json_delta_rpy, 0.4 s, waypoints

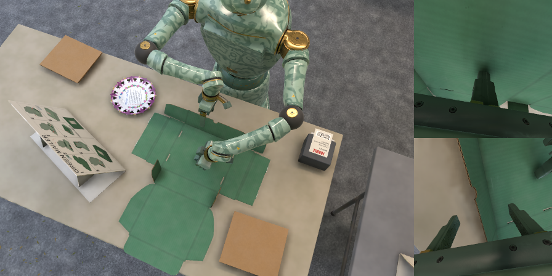R 491 31 816, 24 2 -97, 97 6 24, 90. L 660 75 758, 3 -49 -87, 100 6 0, 0. Base. Camera 1114 335 2140, -37 -18 -91, -46 89 1

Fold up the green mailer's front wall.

{"right": {"position": {"x": 19.0, "y": 0.6, "z": -14.6}, "rotation": {"roll": 0.1, "pitch": -0.1, "yaw": 0.0}}, "left": {"position": {"x": -0.3, "y": 0.5, "z": -12.6}, "rotation": {"roll": 0.0, "pitch": 0.2, "yaw": 0.1}}, "base": {"forward": 0.2, "left": 0.0, "turn_left": 0.0}}
